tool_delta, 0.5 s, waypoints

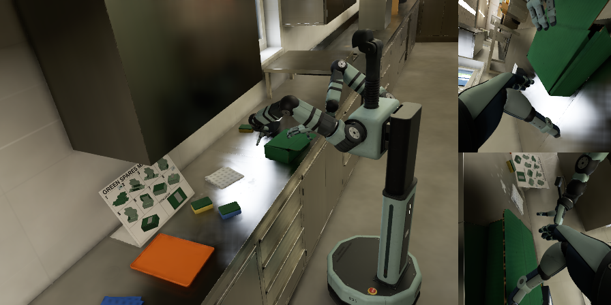R 254 964 1811, -40 86 33, -92 -36 -17, 81, tips 11 -31 88, 18 103 96, 3 103 97, -11 104 94. L 56 946 1820, -21 96 17, -58 2 -82, 81, tips 13 16 101, 18 -91 103, 3 -95 103, -10 -95 100. Base. Camera 1975, -7 48 87, 99 14 0

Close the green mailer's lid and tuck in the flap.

R504496501500500500500t500498499i500500499m500500500r500500500 L509398518498519503500t500506497i500488493m500494496r500494496 B500500500
